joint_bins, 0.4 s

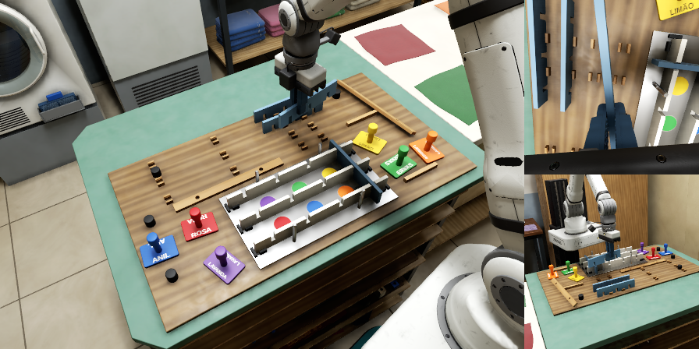R joints 12 34 98 0 47 78, 604 -116 136, 1 0 -100, -100 0 -1, 7. Torso joints 564. Base. Camera 119 373 719, 51 -39 -77, -65 -76 -5

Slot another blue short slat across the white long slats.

123 101 176 128 108 34 0 128 128 128 128
